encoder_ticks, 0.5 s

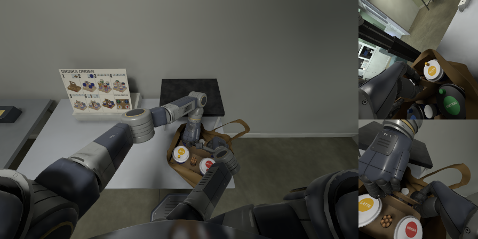R joints 82 -55 -43 114 -5 -42 -31, 371 -156 216, 8 19 -98, 92 -40 0, 0, tips 15 40 124, 23 53 125, 6 52 125, -10 43 56, -22 42 51. L joints -22 62 -73 22 86 -103 -165, 412 -61 212, -9 -19 -98, 91 -41 0, 0, tips 13 -38 124, 23 -51 125, 6 -51 125, -10 -43 56, -22 -42 51. Torso joints 835. Base. Head 0 56. Camera 106 -1 884, 56 0 -83, 0 -100 0
2981,1425,1564,3348,1992,1570,1690,0,15,40,124,23,53,125,6,52,125,-10,43,56,-22,42,51,1798,2758,1217,2294,3024,881,165,0,13,-38,124,23,-51,125,6,-51,125,-10,-43,56,-22,-42,51,835,0,0,2048,2048,2685

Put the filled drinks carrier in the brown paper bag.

2982,1422,1563,3350,1990,1569,1691,0,21,76,103,19,33,115,5,34,114,-11,43,56,-22,42,51,1800,2760,1216,2299,3024,878,166,0,15,-75,104,19,-34,116,4,-32,112,-10,-43,56,-21,-41,52,835,0,0,2048,2048,2685
